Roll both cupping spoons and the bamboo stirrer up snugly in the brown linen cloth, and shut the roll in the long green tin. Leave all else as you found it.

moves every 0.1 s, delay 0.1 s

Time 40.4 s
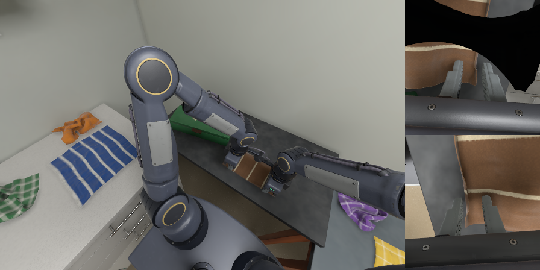C552 R563652300499600499557501582025e583540248 L529647323499600499447499415032e472538316

R488475509504500501500 L480477520500474500529
R476478520509500503500 L476482524500469500500
R464484530513499504500 L474484526500466500500
R456489537516499505500 L472487527500465500500
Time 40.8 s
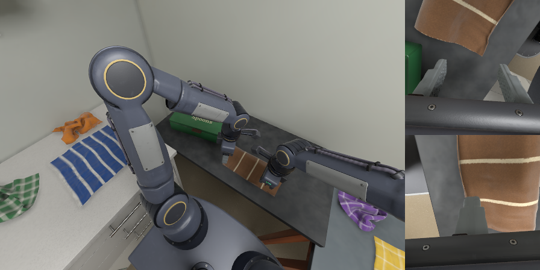C552 R555643307496599509557494582000e581537243 L521637333500600499484499401068e461535309

R452493541518499506500 L472490528500465500500
R452497541519499506500 L473492528500466501500
R451501542519499506500 L472492528500465501500
R451503541519499506500 L471494528501465500500
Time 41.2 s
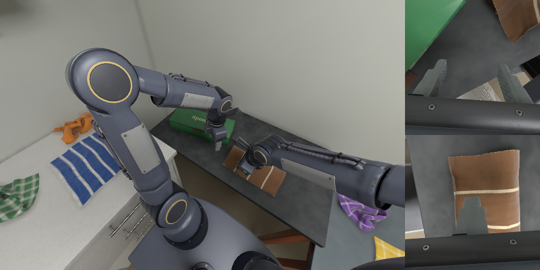C552 R535641325488593535556478580000e575537250 L509633345500600499537499407068e455534305

R451504541519499506500 L472496528501465500500
R452506540519499506500 L473500527500466500500
R453510540519499506500 L472502528500466500500
R455511538518500505500 L476503524500471500500
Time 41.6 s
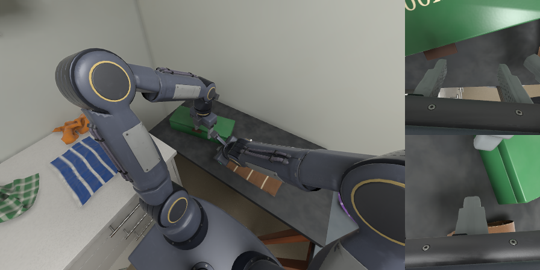C552 R513644342479579558558462572000e553539260 L496632357501600499579499439068e453535304

R458510536518500504500 L482502517501478501500
R468507529515499504500 L490501510501487501500
R480504519511499503500 L497500503500495500500
R491502510 L500499500
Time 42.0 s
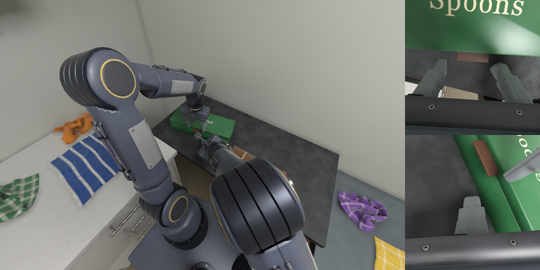C552 R498648356474563573560452563000e515551261 L490633364501600500593499463068e455535306

hold
hold
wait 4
R501500498
hold
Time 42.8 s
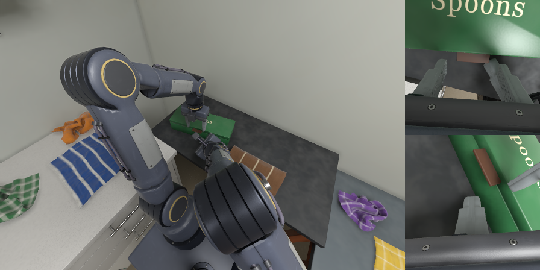C552 R496648358473560575561450562000e509554262 L489633365501600499593499464068e454535306

hold
R502500502 L501505498
R503502506 L501511498
R504504509 L500515499
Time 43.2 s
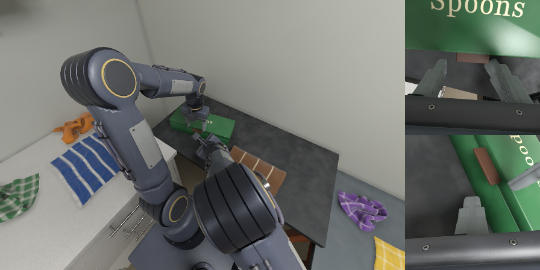C552 R496649358473560575561450562000e509555262 L490634365501600499593499464068e455535307

R505504509 L500516499
R504502506501501500500 L500514498
L500509498
L500504499501500500500
